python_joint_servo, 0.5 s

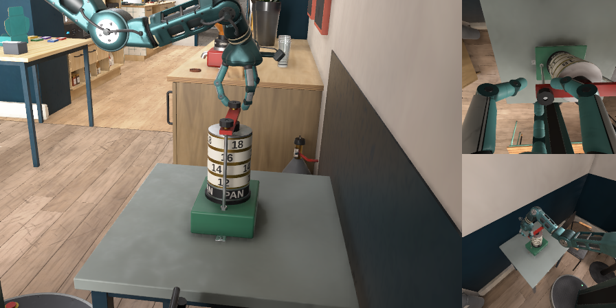R joints 12 46 66 32 -86 130, 645 -57 280, 0 0 -100, -73 -69 0, 47, tips 0 -32 152, 27 16 152, -28 16 153. Torso joints 787. Base. Camera 452 -1144 561, 15 92 -36, 99 -14 4
arm.servo_j([0.203, 0.795, 1.148, 0.553, -1.504, 2.271])
arm.gripper.move(0.047)
arm.move_thumb(0.000, -0.032, 0.152)
arm.move_index(0.027, 0.016, 0.152)
arm.move_middle(-0.028, 0.016, 0.153)
torso.move(0.787)
base.move(0.000, 0.000, 0.000)

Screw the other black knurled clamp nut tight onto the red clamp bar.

arm.servo_j([0.238, 0.825, 1.082, 0.679, -1.675, 1.973])
arm.gripper.move(0.046)
arm.move_thumb(0.000, -0.031, 0.152)
arm.move_middle(-0.027, 0.016, 0.153)
